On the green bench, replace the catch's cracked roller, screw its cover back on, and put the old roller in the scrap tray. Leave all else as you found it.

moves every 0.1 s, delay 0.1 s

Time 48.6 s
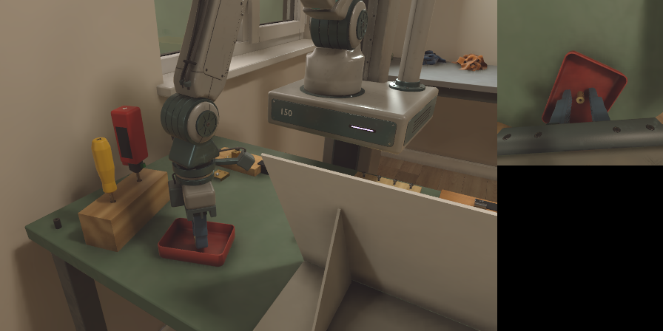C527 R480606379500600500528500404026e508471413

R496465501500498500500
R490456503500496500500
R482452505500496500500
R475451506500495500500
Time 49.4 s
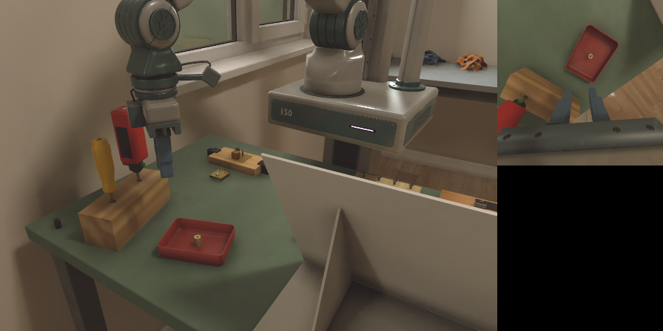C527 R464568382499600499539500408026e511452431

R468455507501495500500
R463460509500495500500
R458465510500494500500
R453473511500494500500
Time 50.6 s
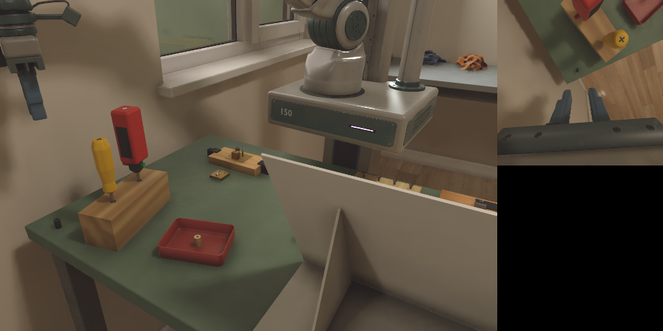C527 R410555394501600500560500420026e485472438

R491554502500495501500
R497556500500495501500
R500556499500495500500
R500554500500495500500
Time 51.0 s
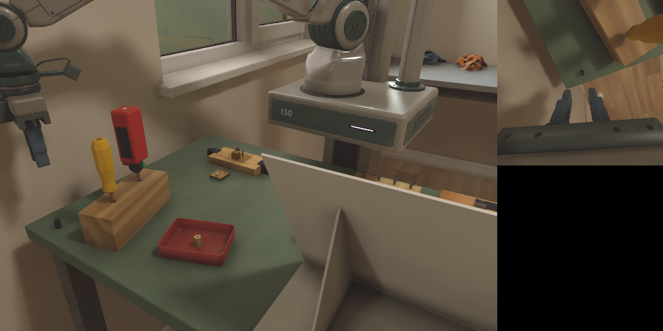C527 R407581395500600500567500426026e477488435

R500550500499495500500
R500540500499496501500
R500527500500498501500
R500514500
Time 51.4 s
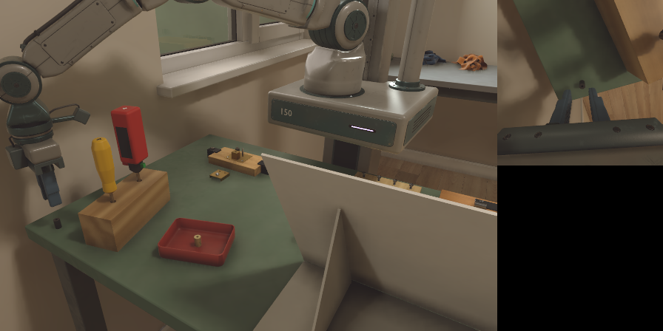C527 R406597395500600500571500430026e474497435

R500505500500499500500
R500500500
R500499500500500500500
hold
R501503500
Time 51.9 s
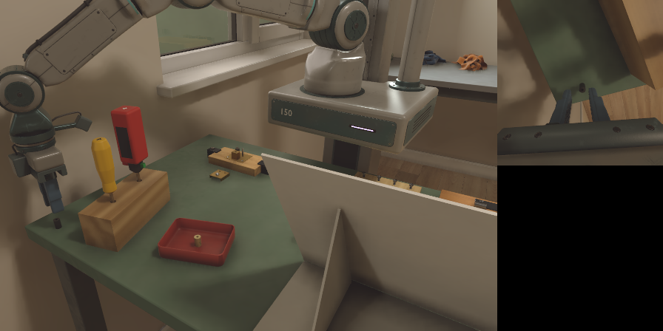C527 R407599395500600500571500430026e474499434

R502509499
R503514499
R502516499
R501515500
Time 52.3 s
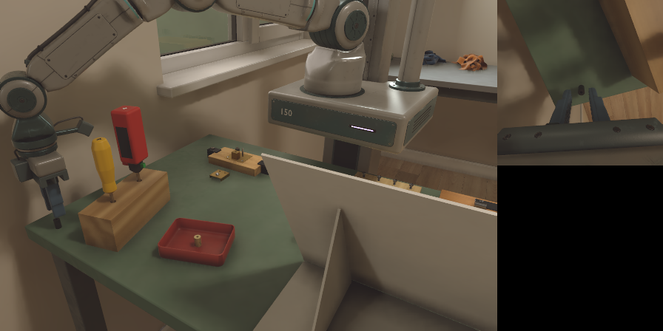C527 R407602394500600500571500430026e474501434

R500513500
R501509500
R501505500
hold
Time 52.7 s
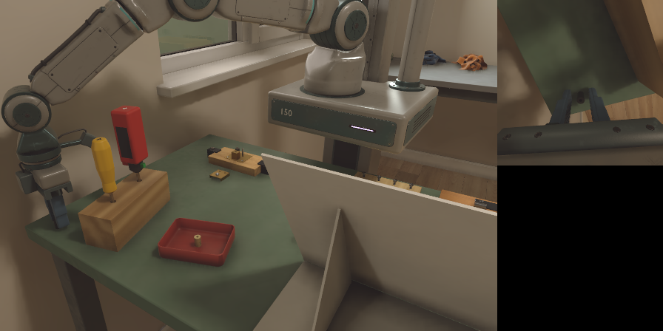C527 R408608394500600500571500430026e473505433

R500500500500500500493
hold
hold
R500499500500500500493
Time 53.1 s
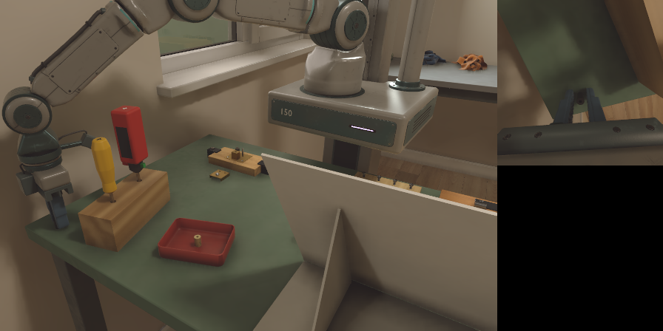C527 R408608394500600500571500430019e473505433

hold
R500500500500500500495
hold
hold
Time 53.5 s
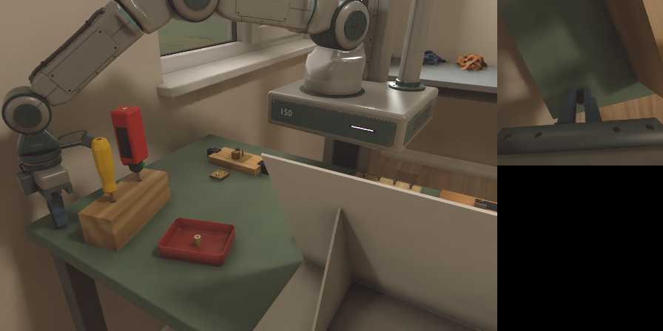C527 R408608394500600500571500430011e473505433

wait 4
R500501499
hold
hold
hold
R501495500
R501487501
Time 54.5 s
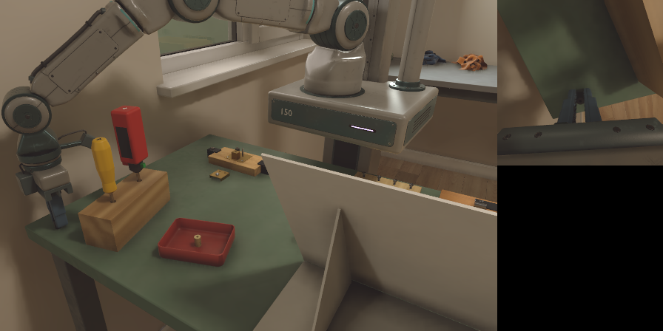C527 R408608394500600500571500430011e473504433

R502475507
R505468517
R510469531
R514475542
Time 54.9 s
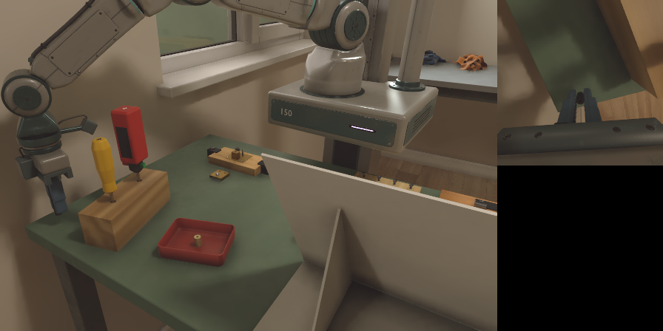C527 R409599397500600500571500430011e475495435

R517480548
R518482549
R521485548500502500500
R524488547500503500500
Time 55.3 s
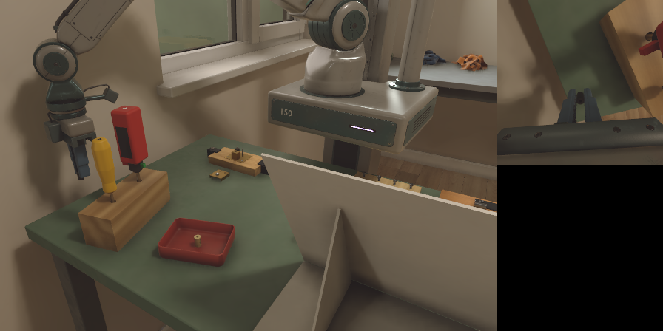C527 R416589419499600500571500430011e479472449

R529493545500505499500
R533496543501507499500
R539500537501508499500
R544502528500509500500
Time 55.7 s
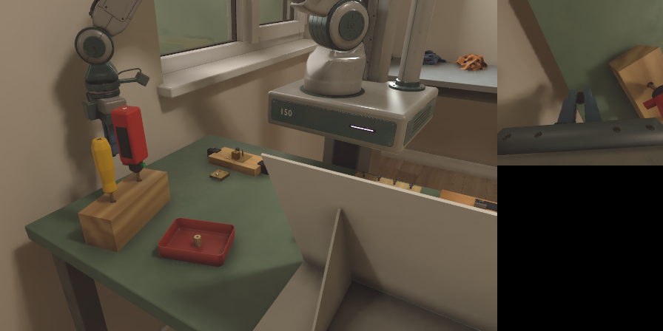C527 R429586438499600500565500424011e486460457

R546503519500512500500
R546504511500516499500
R548505504500518499500
R551506500500519500500
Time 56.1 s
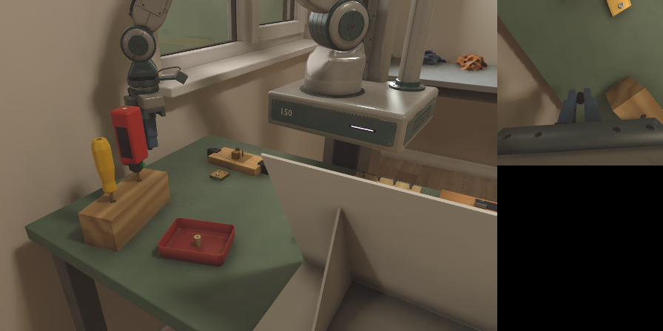C527 R448588445500600500549500413011e493453457

R553506498500519500500
R553506497500518499500
R549506497500517499500
R544505498500515500500
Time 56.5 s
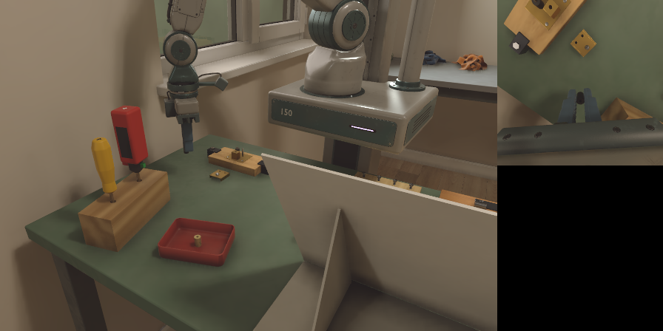C527 R468590444499600500527500404011e499449453

R532503498500510500500
R520502499500506499500
R509502499500503499500
hold
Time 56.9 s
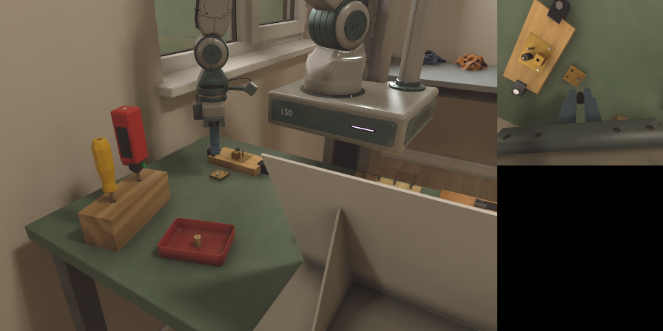C527 R482592444500600500511500401011e503447451

hold
hold
B499500500
B491500500
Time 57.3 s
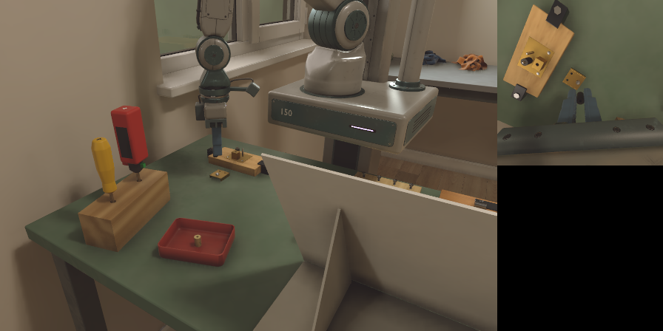C527 R483592444500600500510500400011e503448450

B476500500
B460500500
B451500500
R501499501 B451500500
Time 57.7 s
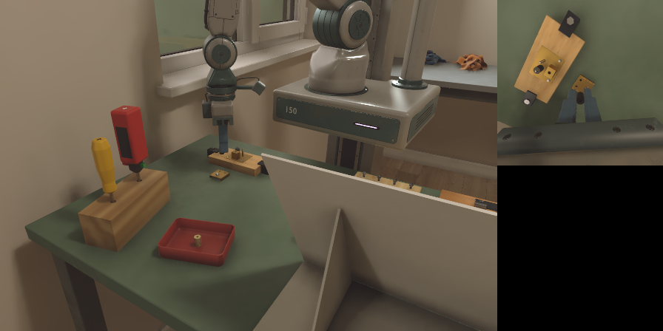C527 R488592450500600500510500400011e508448457

B459500500
B474500500
hold
hold
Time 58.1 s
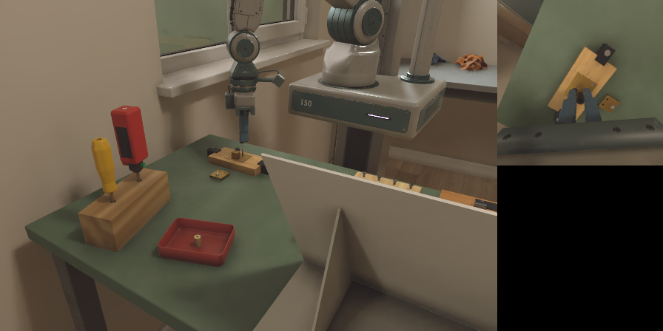C527 R499592465500600500510500400011e519447472

hold
hold
hold
hold
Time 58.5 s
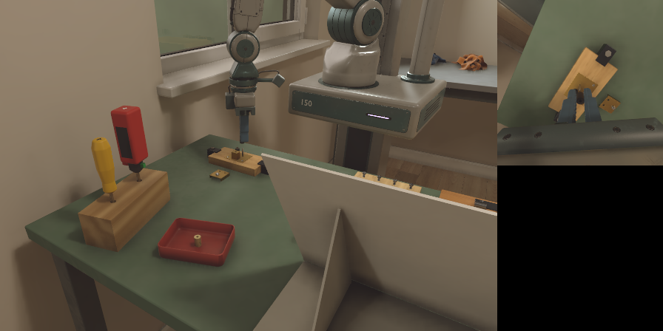C527 R499592464500600500510500400011e519447471

hold
R500501500
R500503500
R500505500
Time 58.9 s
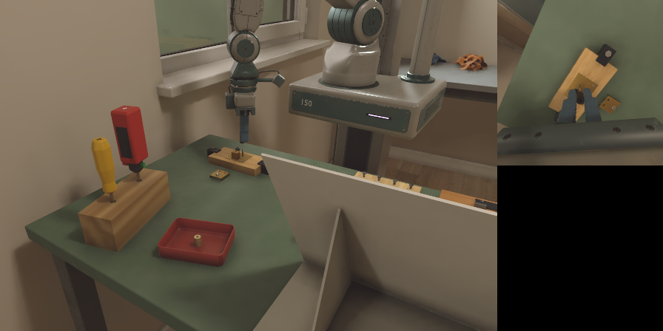C527 R498592464500600500510500400011e518448471

R501506501
R501506501
R500505500
R500505500
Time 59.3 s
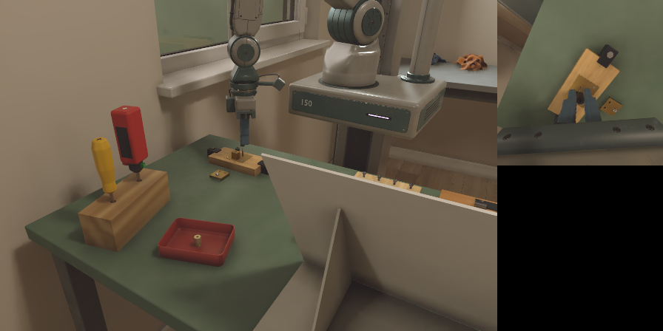C527 R499594465500600500510500400011e516449471

R500506500
R500506500
R500506500
R500505500
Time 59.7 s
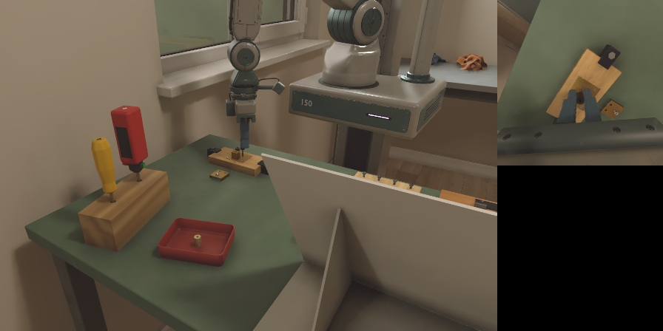C527 R499597465500600500510500400011e514451470

R500506500
R500506500
R500506500
R500505500
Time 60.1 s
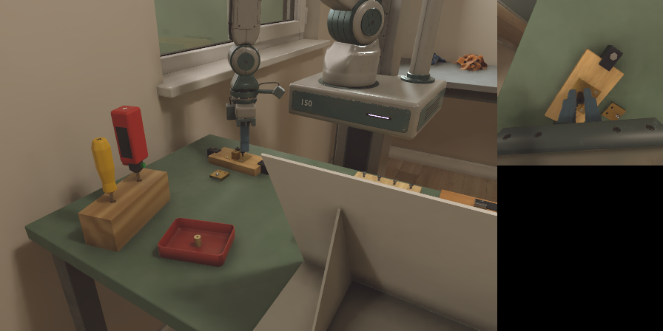C527 R499599465500600500510500400011e512453470

R500505500
R500505500
R500504500
hold
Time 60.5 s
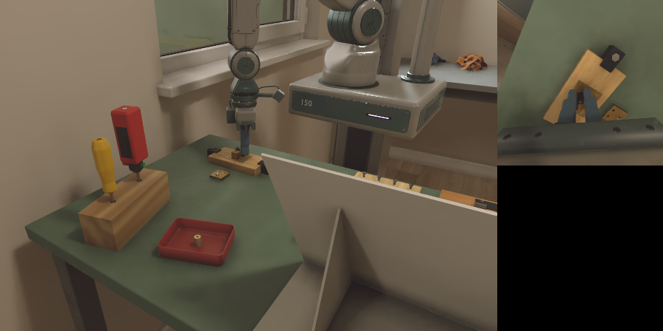C527 R499602465500600500510500400011e509456470

R500500500
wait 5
R500500500500500500510
hold
hold
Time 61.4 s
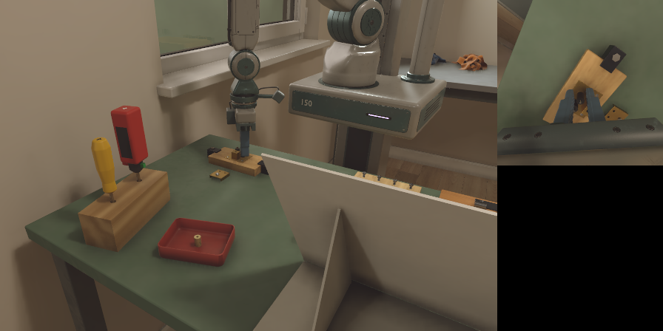C527 R499602465500600500510500400021e509456470

R500496500
R500490500
R500484499500498500500
R499480499500493500531
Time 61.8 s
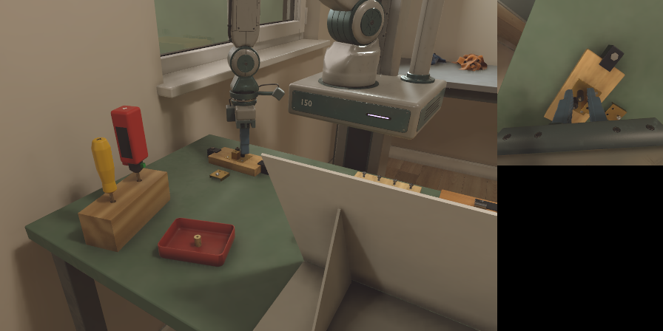C527 R499599464500600500510500401021e511454470

R496480495501488500500
R491484491501484500500
R487490484500482500500
R483494481500481500500
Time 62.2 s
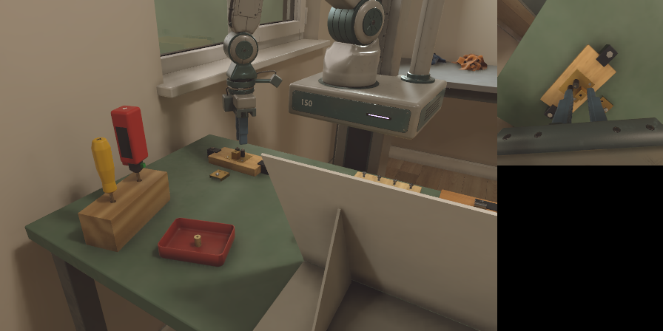C527 R496592462500600501529501404035e518448470

R482497479500481500500
R482499479500482500500
R483501481500482500500
R484504482500482500500
